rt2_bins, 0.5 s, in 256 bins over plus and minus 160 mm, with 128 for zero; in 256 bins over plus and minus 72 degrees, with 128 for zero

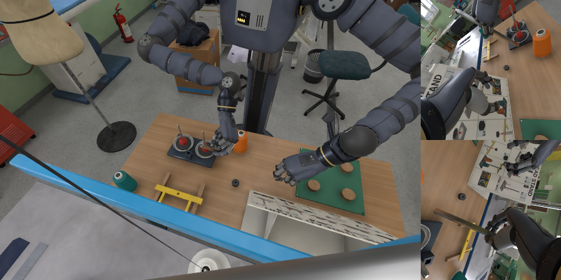R 500 80 195, 59 -38 -71, 31 92 -22, 7, tips 15 36 124, 23 58 125, 6 58 125, -10 43 56, -22 42 51. L 450 330 171, 0 0 -100, -58 82 0, 41, tips 15 -19 125, 24 -75 126, 6 -75 125, -10 -40 66, -21 -39 60. Base. Camera 804 303 758, -47 -37 -80, -55 83 -6

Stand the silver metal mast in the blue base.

0 107 79 156 110 92 173 255 128 128 128 128 128 128 128 128 128 128 128 128 128 128 128 128 128 128 128 128 128 146 128 128 128 128 128 128 128 128 128 128 128 128 128 128 128 128 128 128
